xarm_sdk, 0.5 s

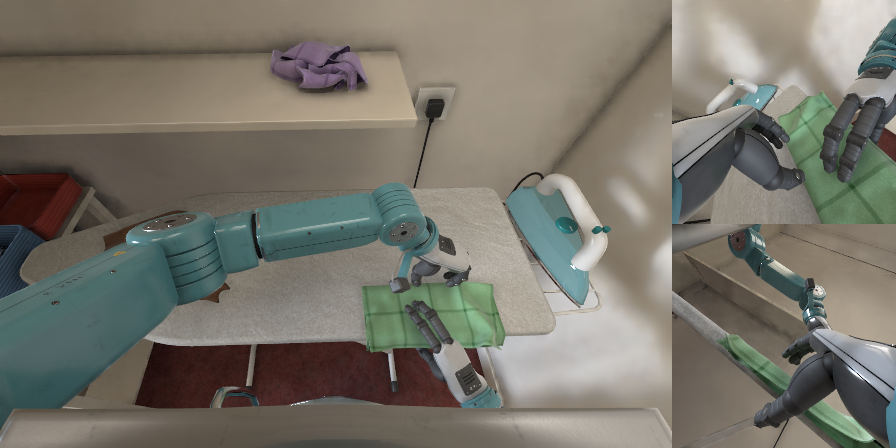R 280 -155 874, 77 40 -49, 43 23 87, 89, tips 15 -5 124, 21 98 126, 4 99 126. L 352 -187 935, 0 1 -100, -6 100 1, 47, tips 15 -16 124, 21 -78 126, 4 -78 125. Base. Head 0 54. Camera 109 0 1462, 58 0 -81, 0 -100 0
right.set_servo_cartesian([279.8, -155.3, 874.5, 119.4, 0.1, 117.7])
right.set_gripper_position(784)
right.move_thumb(14.9, -5.2, 124.4)
right.move_index(21.5, 97.9, 125.6)
right.move_middle(4.3, 98.8, 125.5)
left.set_servo_cartesian([352.3, -187.3, 935.4, 179.6, -0.1, -176.6])
left.set_gripper_position(414)
left.move_thumb(15.2, -16.1, 124.3)
left.move_index(20.7, -77.9, 125.7)
left.move_middle(4.0, -77.7, 125.5)
base.move(0.0, 0.0, 0.0)
head.move(-0.1, 54.4)

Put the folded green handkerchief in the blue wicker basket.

right.set_servo_cartesian([275.3, -155.6, 890.8, 119.4, 0.1, 117.2])
right.set_gripper_position(780)
right.move_thumb(15.0, -4.5, 124.3)
right.move_index(21.4, 98.1, 125.5)
right.move_middle(4.3, 99.0, 125.5)
left.set_servo_cartesian([352.1, -187.4, 935.5, 179.7, -0.1, -176.7])
left.set_gripper_position(415)
left.move_thumb(15.3, -15.8, 124.3)
left.move_index(20.7, -78.0, 125.7)
left.move_middle(4.1, -77.7, 125.4)
base.move(0.0, 0.2, 0.0)
